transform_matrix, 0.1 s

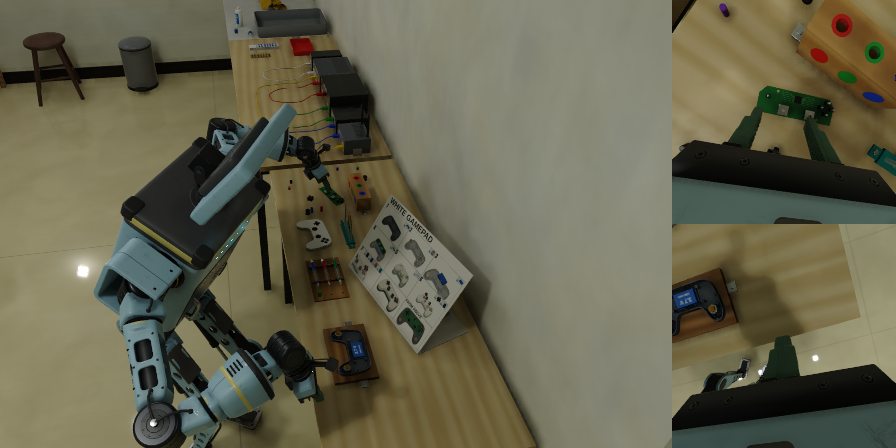R 512 -215 124, 31 17 -93, 49 -87 0, 0. L 131 715 51, 23 31 -92, 82 -57 1, 59. Base. Camera 834 -958 1364, -28 72 -64, 93 38 2
right matrix: 0.814 0.490 0.312 0.512 0.459 -0.872 0.172 -0.215 0.356 0.003 -0.934 0.124; gripper: 0.000
left matrix: 0.524 0.821 0.229 0.131 0.758 -0.571 0.314 0.715 0.389 0.009 -0.921 0.051; gripper: 0.059
base: 0.000 0.000 0.000

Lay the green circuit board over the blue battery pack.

right matrix: 0.814 0.490 0.311 0.512 0.459 -0.872 0.172 -0.215 0.356 0.003 -0.935 0.123
left matrix: 0.524 0.821 0.229 0.131 0.758 -0.571 0.314 0.715 0.389 0.009 -0.921 0.049
